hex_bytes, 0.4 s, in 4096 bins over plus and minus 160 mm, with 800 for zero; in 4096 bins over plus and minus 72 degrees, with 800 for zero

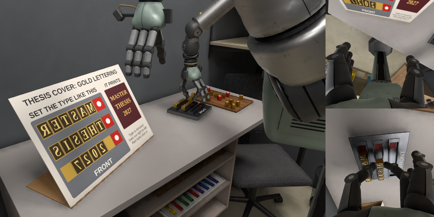R 137 395 1090, 5 100 -3, 84 -6 -55, 13, tips 0 -16 145, 23 79 145, 0 15 146, -23 78 144. L -29 137 619, 0 100 0, 38 0 92, 126, tips 0 76 145, 23 -74 147, 0 -74 147, -23 -74 147. Base. Camera 1316, 0 39 92, 100 -1 0

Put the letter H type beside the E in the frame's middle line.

7FA7FA883800800800FEF800800800800800800800800800800800800800800800800800800000800800800800800800800800800800800800800800800
